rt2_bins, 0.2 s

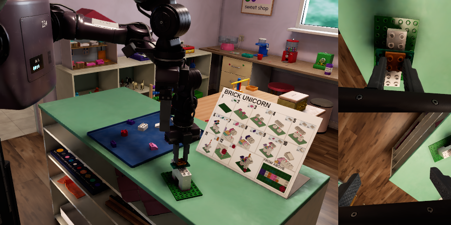R 488 -154 377, 0 0 -100, 0 100 0, 110. L 538 115 102, 0 0 -100, 92 39 0, 24. Base. Camera 509 -782 644, -2 92 -38, 100 4 5

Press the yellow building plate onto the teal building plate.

0 128 128 128 128 128 128 0 128 128 128 128 128 128 254 128 128 128
